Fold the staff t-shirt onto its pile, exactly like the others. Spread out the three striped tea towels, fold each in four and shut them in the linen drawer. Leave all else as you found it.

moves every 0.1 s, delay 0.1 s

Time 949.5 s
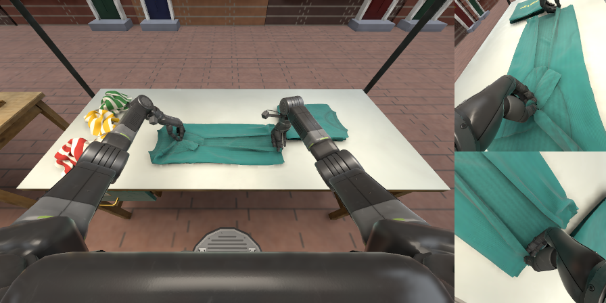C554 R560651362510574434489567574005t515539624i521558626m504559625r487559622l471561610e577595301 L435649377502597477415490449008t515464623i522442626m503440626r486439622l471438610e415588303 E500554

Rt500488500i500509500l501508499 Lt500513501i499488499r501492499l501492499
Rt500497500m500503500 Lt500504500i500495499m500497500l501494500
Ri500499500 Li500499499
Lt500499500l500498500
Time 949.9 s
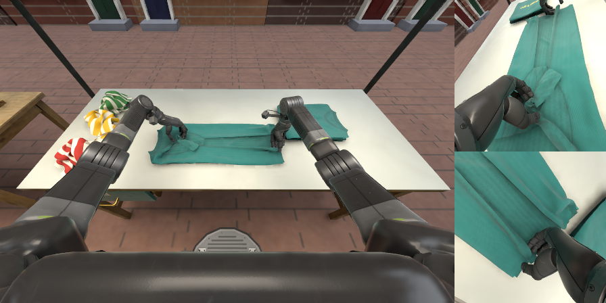C554 R560651362510574434489567574031t515524624i521569625m504569625r487570622l472572609e577595301 L435649377502597477415490449036t515479624i521428625m504428625r487427621l472426609e415588303 E500554

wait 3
Rm499500501
hold
hold
L500498499
hold
Rm501500500
hold
hold
R500492503503500500500m500500499 L500489498504500500500
R500484507506500501500 L499478497507500501500
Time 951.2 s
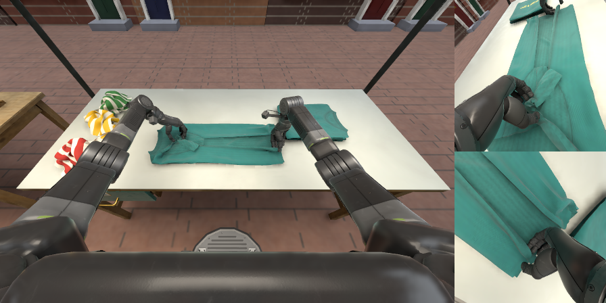C554 R560651362510574434489567574030t515524624i521569625m504569626r487570622l472572609e577595301 L435649377502597477415490449036t515479624i521428625m504428625r487427621l472426609e415588303 E500554

R501476510510500502500 L496469494511499501500
R501473511512500502500 L495466493513499501500
R500473508512500502500 L493469492512499501500
R501474503512500502500 L492473492510498500500e476501482
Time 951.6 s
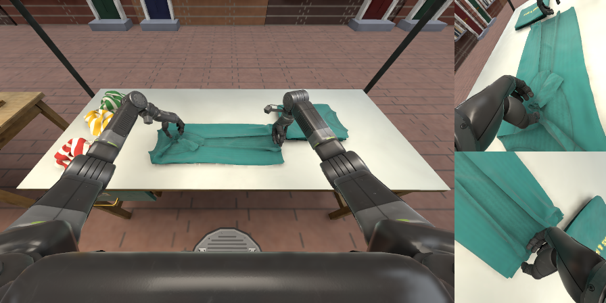C554 R560643367508582444488557581030t515524624i521569625m504569625r487570622l472572609e581595300 L434639376501600491415496447036t515479624i521428625m504428625r487427621l472426609e404593294 E500554

R501476500512500502500 L490477491506497499500
R501476498512500502500 L488480489503495499500
R501478497512499502500e518503488 L485481487501495498500
R502478496512499502500 L482483484501495498500
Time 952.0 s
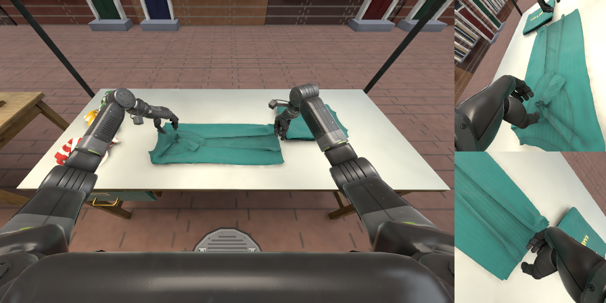C554 R560632369506592461486539591030t515524624i521569625m504569625r487570622l472572609e590597294 L429628373501600502418502442036t515479624i521428625m504428625r487427621l472426609e393593285 E500554

R503479496512499502500 L478483481501495498500
R503479496512500502500 L476485479501495498500
R503481495512500502500 L473487477501495498500
R503481495512499502500 L471489474501494498500
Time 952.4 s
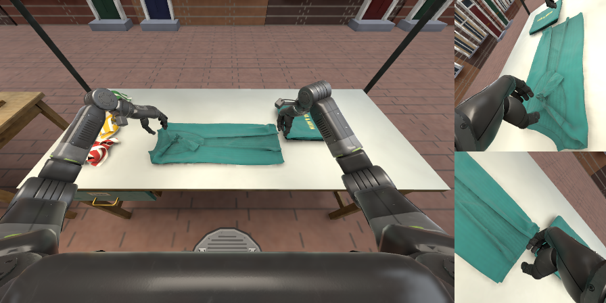C554 R561624368504597476485524596030t515524624i521569625m504569625r487570622l472572609e595598290 L421622366504600503422505437036t515479624i521428625m504428625r487427621l472426609e386593278 E500554

R504483494512499502500 L469491472501494499500
R504484493511499502500 L468493471501495499500
R503488494509499502500 L473495475501496499500
R503491495507499501500 L479497482500497499500
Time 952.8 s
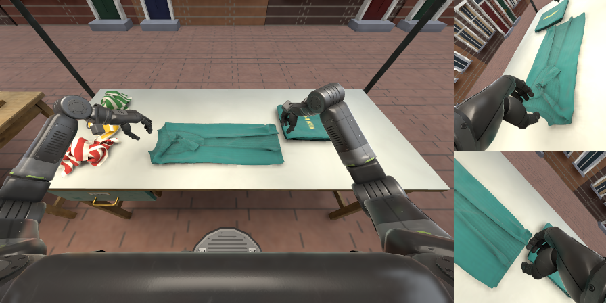C554 R562618367501600493483507598030t515524624i521569625m504569625r487570622l472572609e600600283 L409619355505600506428508431036t515479624i521428625m504428625r487427621l472426609e377590264 E500554

R502496497504500501500 L489498490
hold
R501500500 L501499500500500500500
hold
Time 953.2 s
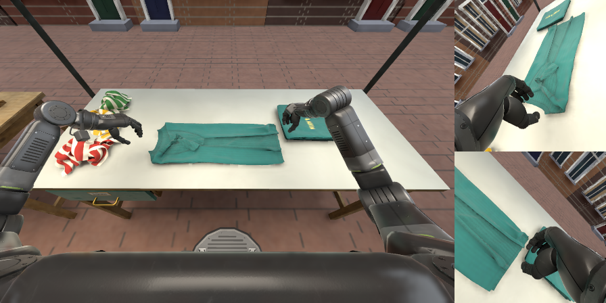C554 R563615366500600500483500598030t515524624i521569625m504569625r487570622l472572609e602601281 L403618351506600506430509429036t515479624i521428625m504428625r487427621l472426609e373588258 E500554

L501499499
hold
B502497500
B508490500
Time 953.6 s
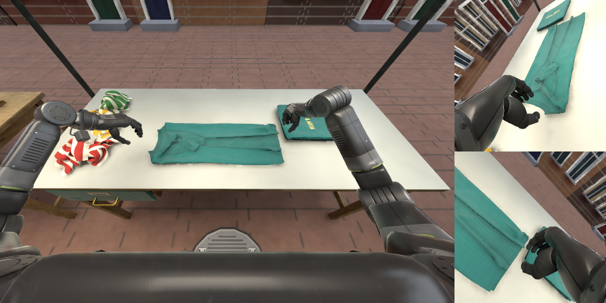C554 R563615366500600500483500598030t515524624i521569625m504569625r487570622l472572609e603601281 L403618351506600506430509429036t515479624i521428625m504428625r487427621l472426609e374588258 E500554

R502500500 B516480500
B525470500
B531461500
B536455500
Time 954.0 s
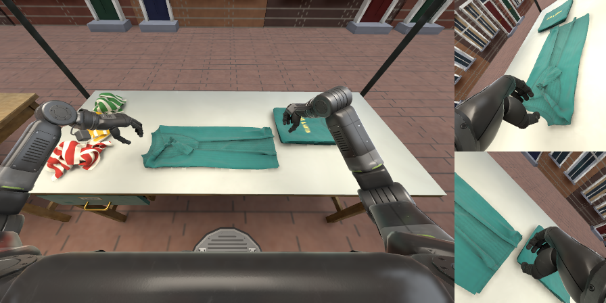C554 R564615367500600501483500598030t515524624i521569625m504569625r487570622l472572609e602601280 L404618351507600507430509429036t515479624i521428625m504428625r487427621l472426609e373588258 E500554

B538453500
B538452500
B536455500
B532461500
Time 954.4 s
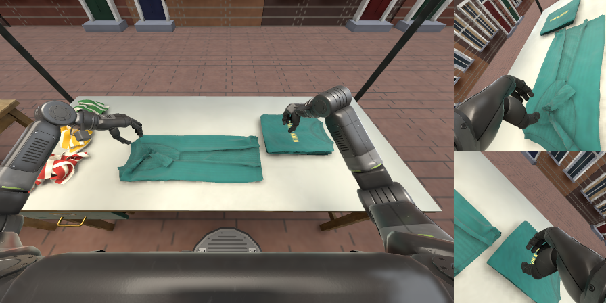C554 R563616366500600500483500598030t515524624i521569625m504569625r487570622l472572609e602601280 L403618351506600506430509429036t515479624i521428625m504428625r487427621l472426609e373588257 E500554

B526468500
B518477500
B510487500
hold
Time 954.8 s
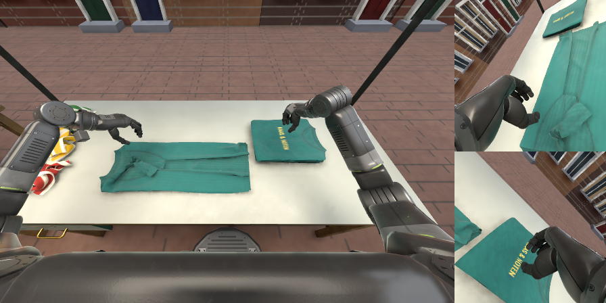C555 R562616365499600500483500598030t515524624i521569625m504569625r487570622l472572609e601601279 L402618350506600506430508429036t515479624i521428625m504428625r487427621l472426609e371587256 E500554

hold
hold
hold
hold
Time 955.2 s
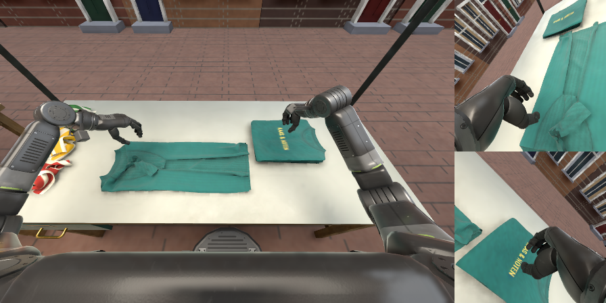C554 R563615366500600500483500598030t515524624i521569625m504569625r487570622l472572609e603601281 L403618351506600506430509429036t515479624i521428625m504428625r487427621l472426609e374588258 E500554

hold
hold
hold
hold
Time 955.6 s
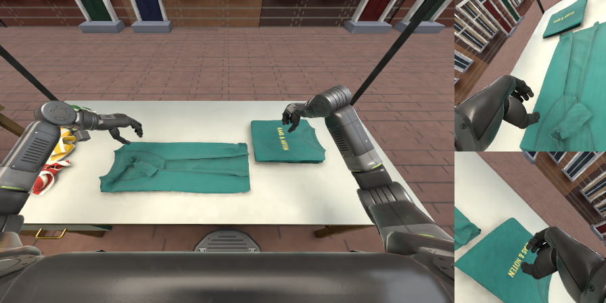C554 R563615366500600500483500598030t515524624i521569625m504569625r487570622l472572609e602601280 L403618351506600506430509429036t515479624i521428625m504428625r487427621l472426609e373588258 E500554

R497499494500496500500t500496500i500504500m500504500r500504500l500504500 L512499501500502500500t500501500i500499501m500499500r500499500l500499500
R494500488500492500500 L525500504500505501500
R491501483500489500500 L538500506499508501500
R489501480500487500500 L545501507499509502500
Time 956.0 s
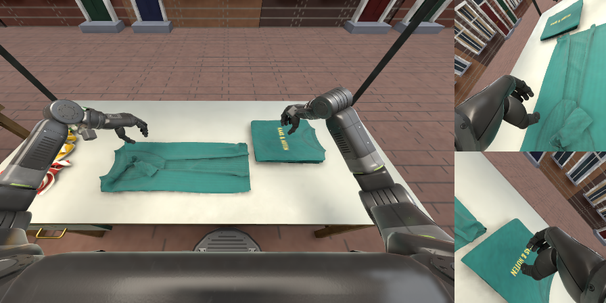C554 R561615363500600500475500597037t515521624i521573625m504573625r487573622l472576609e603601279 L409618352506600506427508433037t515479624i521427626m504427626r487427621l472425609e375589260 E500554

R488502478500486500500 L549502508500510502500
R487503479500485501500 L548503507500510501500
R486505479500485501500 L547504506499510501500
R485506479500485500500 L547505506499510501500
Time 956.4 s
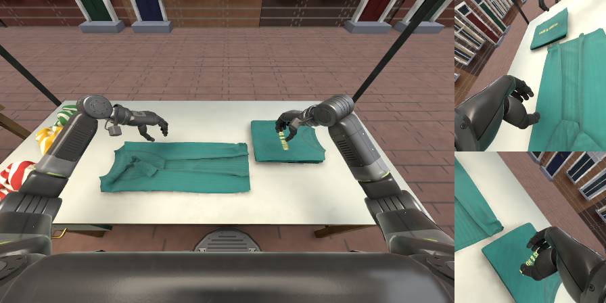C554 R554617353500600500453500588038t515520624i521573625m504573625r487573622l472576609e606602274 L431620356504600503416505445037t515479624i521427626m504427626r487426621l472425609e384594273 E500554

R485506479500485500500 L547506506500510501500
R485506480500485500500 L547506506500510502500
R484507480499486500500 L546507505499509502500
R484508480499486501500 L547507505499509501500
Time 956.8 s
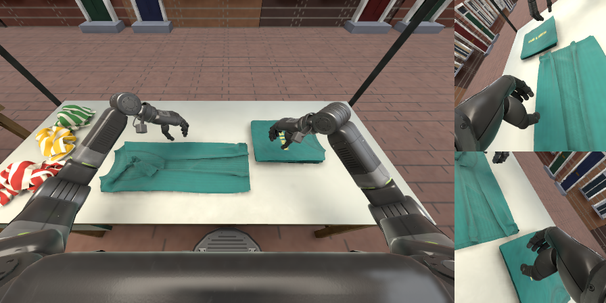C554 R548620345501600500436500577038t515520624i521573625m504573625r487573622l472576609e607603271 L451623358502600501409502458037t515479624i521427626m504427626r487426621l472425609e395597284 E500554

R483508481500485501500 L546508504500510501500
R483509481500485500500 L546507504500510501500
R483509481500485500500 L546508503500509501500
R483509482500485500500 L546508503500508501500
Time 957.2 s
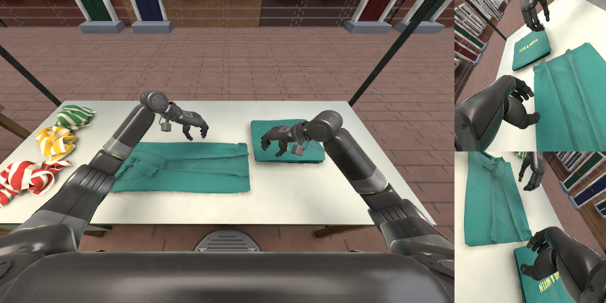C554 R541624337500600500421500561038t515520624i521573625m504573625r487573622l472576609e607604269 L470627360500600500404500471037t515479624i521427626m504427626r487426621l472425609e408599293 E500554

R482510482500485500500 L544509502500507500500
R481512482500485501500 L544511502500506500500
R480514482500485501500 L545513502500505500500
R480516483500486500500 L544513502501505500500
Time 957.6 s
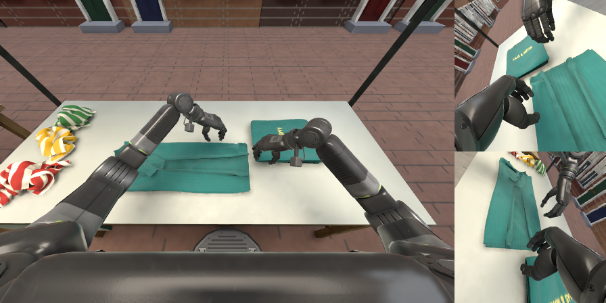C554 R533630330499600500409499542038t515520624i521573625m504573625r487573622l472576609e605606268 L489632362500600499402499480038t515479624i521427626m504427626r487426621l472425609e421599299 E500554

R480518483500485500500 L544515502501505499500
R479519484500485500500 L543516501501505500500
R478520484500485500500 L544517501500505500500
R479520485500486500500 L542516501501505500500
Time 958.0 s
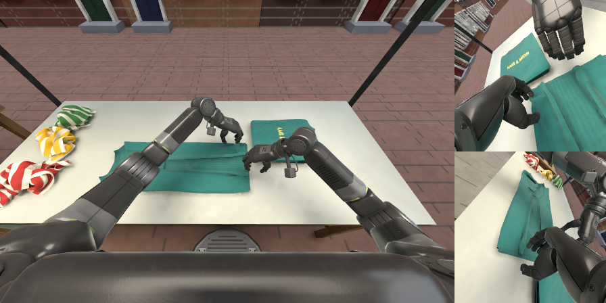C554 R526637325500600500403500525038t515520624i521573625m504573625r487573622l472576609e603609268 L505638363499600500401499486038t515479624i521427626m504427626r487426621l472425609e432599301 E500554

R482517487500488500500 L534514500501504499500
R487513490500491500500 L525510499
R492506494 L513505499500501500500
hold
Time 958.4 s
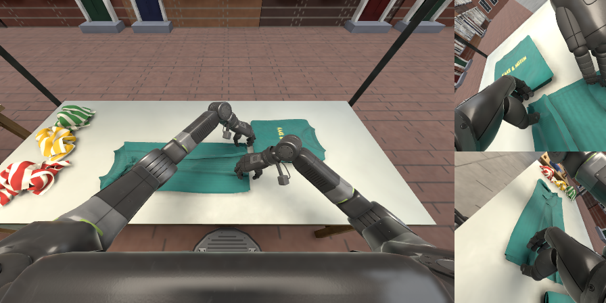C554 R519644320500600500400500509038t515520624i521573625m504573625r487573622l472576609e598612269 L519644363500600500400500491038t515479624i521427626m504427626r487426621l472425609e447597303 E500554

R499499499500500500500
hold
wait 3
L498499500
hold
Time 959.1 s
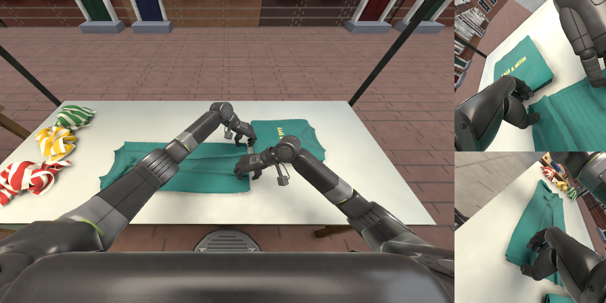C554 R519644320500600500400500509038t515520624i521573625m504573625r487573622l472576609e598612269 L519644363500600500400500491038t515479624i521427626m504427626r487426621l472425609e447597303 E500554

hold
hold
R499503500 L499503499
R499507499 L500507499
R498512499 L501511499
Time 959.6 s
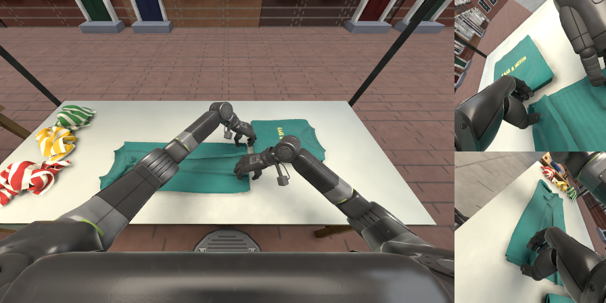C554 R519645320500600500400500509038t515520624i521573625m504573625r487573622l472576609e598612269 L518645364500600500400500491038t515479624i521427626m504427626r487426621l472425609e447597303 E500554

R498514499 L502513499e502500500
R498515499 L502515499e500498501
R498514498 L500514499e501498501
R498512499 L500511499e502499500
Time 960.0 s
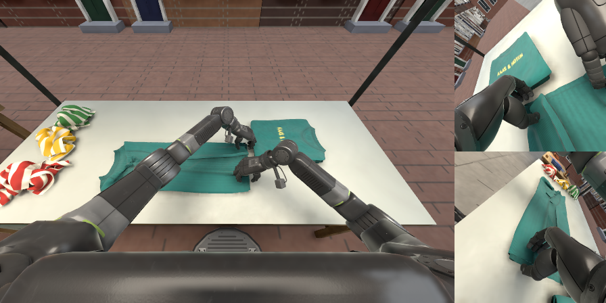C554 R519650320500600500400500509038t515520624i521573625m504573625r487573622l472576609e597613267 L519650363500600500400499491037t515479624i521427626m504428625r487426621l472425609e448597303 E500554

R499508499 L501509499m500498500e503499500
R500504499 L501505499m500497500e502499500
hold
Rm500501501
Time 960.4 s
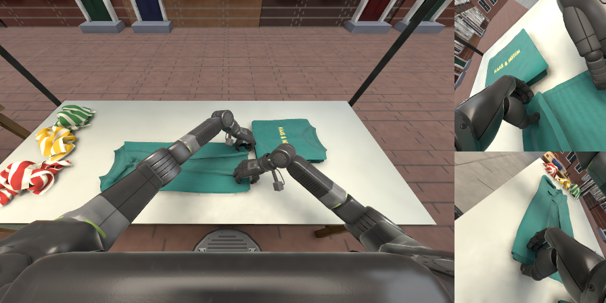C554 R519654320499600500400499509038t515520624i521573625m504573625r487573622l472576609e597614266 L520654364500600500400500491038t515480624i521427626m504428625r487426621l472425609e449596304 E500554

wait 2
Rt500505500i500496500m500496500r500495500l500495500 Lt500495500i500507499m500504500r500505500l500505500
hold
Rt500505500i500496500m500495500r500495500 Lt500495500i500506500m500504500r500505500l500505500
Rt500504500i500496500m500496500r500494500l500495500 Lt500495500i500504500m500504500r500505500l500505500
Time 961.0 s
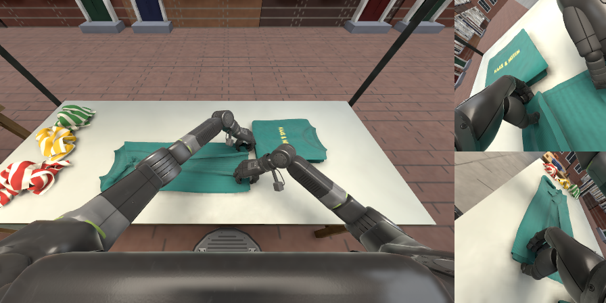C554 R518654320499600500400499509031t515524624i521570625m504570625r487569622l472572609e597614266 L520654364500600500400500491031t515477624i521433625m504430625r487431621l472429609e449596304 E500554

Rt500504500i500496500m500496500l500495500 Lt500495500i500504500m500504500r500505500l500505500
Rt500504500i500496500m500496500r500494500l500495500 Lt500495500i500505500m500505500r500505500l500506500
Rt500504500i500496500m500496500r500494500l500495500 Lt500494500i500505500m500505500r500505500l500506500
Rt500504500i500496500m500496500r500494500l500494500 Lt500494500i500505500m500505500r500505500l501506500
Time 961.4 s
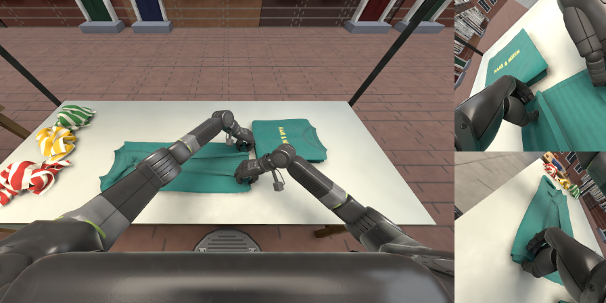C554 R518654320499600500400499509022t515529624i521566625m504565625r487563622l472566609e597614266 L520654364499600500400499491022t515474625i521438625m504435625r487437621l472436609e449596304 E500554

Rt500504500i500496500m500496500r500494500l500494500 Lt500494500i500505500m500505500r500505500l501506500
Rt499504500i500496500m500496500r500494500l500494500 Lt500493499i500505500m500505500r500505500l500506500
Rt499505500i500496500m500496500r500494499l500494500 Lt500492499i500506500m500505500r500505500l500506500
Rt500505500i500495500m500496500r500494499l500494500 Li500506500m500505500r500505500l500506500
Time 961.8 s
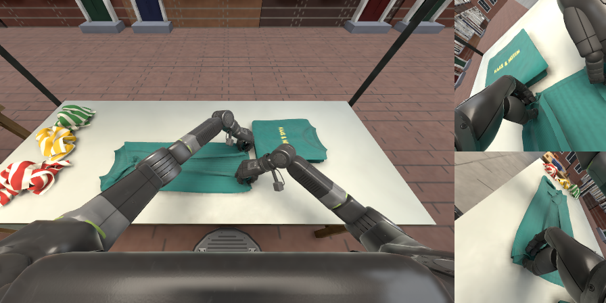C554 R518654320499600500400499509013t515533625i521561625m504560625r487556622l472558609e597614266 L520654364499600500400499491011t515469625i521444626m504441625r487443622l472443610e449596304 E500554

Rt500505500i500495500m500496500r500494500l500494500 Lt500494500i500506500m500505500r500505500l500506500
Rt500505500i500495500m500496500r500495500l500494500 Lt501494500i500507499m500505500r500505500l500505500
Rt500506500i500494500m500495500r500496500 Lt501493500i500506498m500506500r500505500
Rt500507499i500493499m500495500 Lt501496499m500506500r500505500
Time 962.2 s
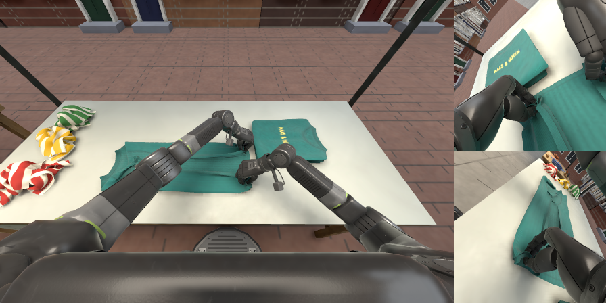C554 R518654320499600500400499509005t515537625i521557626m504556625r487549622l472551610e597614267 L520654364500600500400500491002t514465626i521449626m504447626r487449622l472450610e449596304 E500554

Rt500509499i500492499m500495500 Lt501494498i500502499
Rt500505499i500497499m500494500 Lt502482494i499508497m501505497
Rt500504499i500498499m500493500l500499500 Lt503470488i498514494m501506495
Rt501517494i499490496m500495497 Lt505462483i498519491m501508494
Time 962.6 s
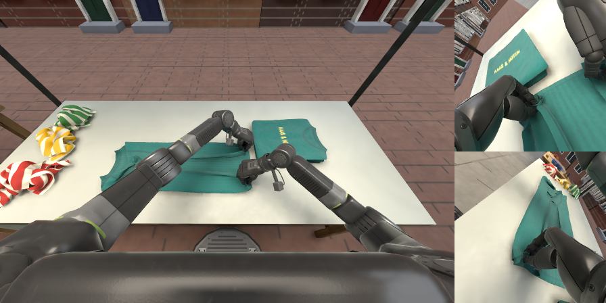C554 R518654320499600500400499509001t515537626i521553626m504553627r487548622l472550610e597614267 L520654364500600500400500491000t514465625i521449626m504450626r487453622l472451610e449596304 E500554

Rt503531488i499485494m501493495
Rt504540482i498481491m501491494
Li499520491
Lt505465483
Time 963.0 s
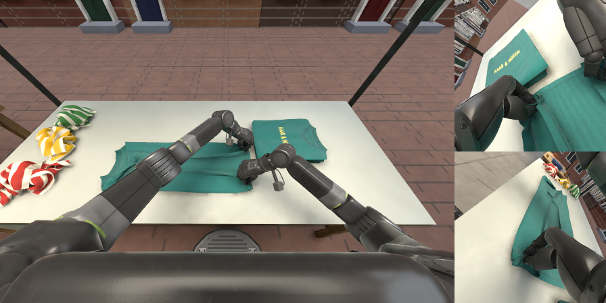C554 R518654320499600500400499509000t515538626i523550626m504552626r487547622l472549610e597614266 L520654364500600500400500491000t514463625i520448626m504449625r487453622l472451610e449596304 E500554

Ri497481491
hold
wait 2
R498495500500500499500i498480491 L496494499500500499500
R494487500 L492487499500500498500
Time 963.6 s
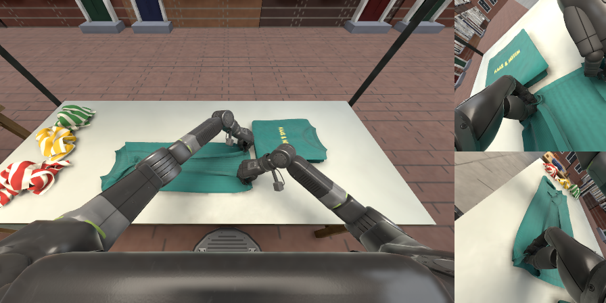C554 R518654320499600500400499509000t513539626i521552626m504553626r487547622l472549610e597614267 L520654364500600500400500491000t515462625i522448626m504449625r487453622l472451610e449596304 E500554

R490478500500500498500 L488479499500500497500
R488473499 L486474499500500497500
R486472499500500498500 L485471499501500497500
R485473498500500498500 L484472499501500497500
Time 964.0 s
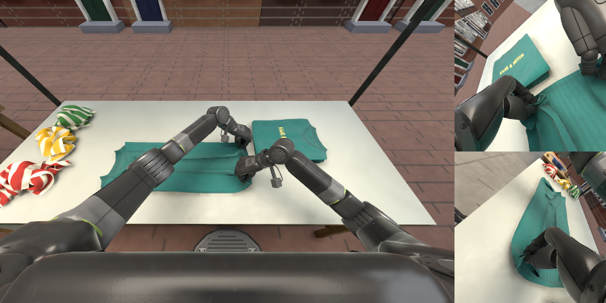C554 R515645320502600500400502509000t513541625i522552626m504553626r487547622l472549610e594613272 L515645363504600500400504491000t515462625i522448626m504449625r487453622l472451610e440597304 E500554

R484474499 L483475499500500497500
R483475500500501499500 L482476500500500497500
R481476499500502500500e483500514 L481477499500499497500
R480476499500502500500e481500514 L479476499500499497500
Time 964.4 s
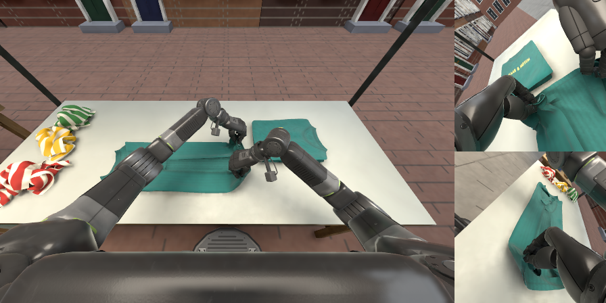C554 R508635320504600500401504510000t513541625i522552626m504553626r487547622l472549610e588612278 L509635364508600501401508491000t515462625i522448626m504449625r487453622l472451610e432596303 E500554

R479477499500502500500 L478477499500500497500
R479478499500502500500 L478477500500500497500
R478478499500502500500 L478478499500499497500
R477479499500502500500 L477479499500499497500
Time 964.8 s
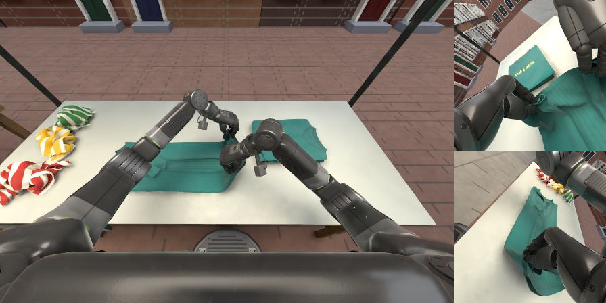C554 R500626320503600500401503513000t513541625i522552626m504553626r487547622l472549610e580611285 L500626364512599502401512490000t515462625i522448626m504449625r487453622l472451610e424595302 E500554

R477479499 L476480498500500497500
R477479499500502500500 L476479499500500497500
R476479499 L476480499500499497500
R476480499500502500500e480488518 L477480499500499497500
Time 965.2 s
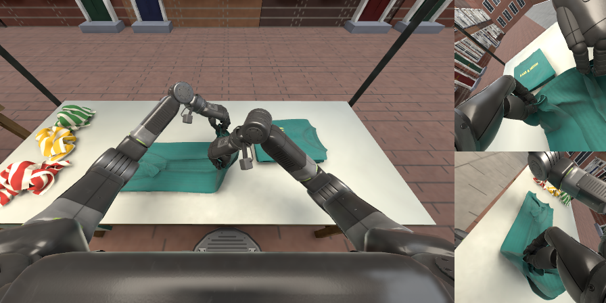C554 R490618320504600499401504515000t513541625i522552626m504553626r487547622l472549610e571608292 L490618363517599502402517489000t515462625i522448626m504449625r487453622l472451610e417594301 E500554

R477481499e486482521 L476481499500499497500
R478481499500502501500e489479522 L477480499500500497500
R478481499500502501500e488479520 L477481499500499497500e483493497
R477481499500502501500e484482516 L477481499501499497500
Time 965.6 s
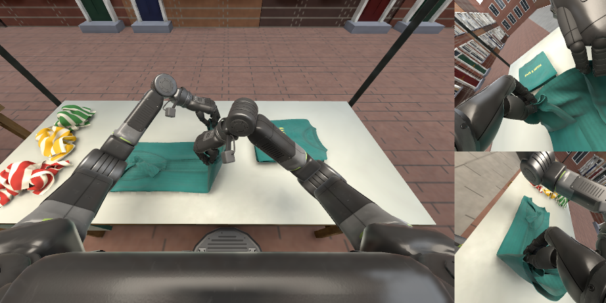C554 R481610320503600499402504518000t513541625i522552626m504553626r487547622l472549610e565600301 L481610363521598503403521488000t515462625i522448626m504449625r487453622l472451610e410591299 E500554

R477481499501502501500 L476481499501499497500
R477482499501502501500 L476482499500499497500
R477482499 L476483499500499498500
R477482499500502501500 L476482499500499498500
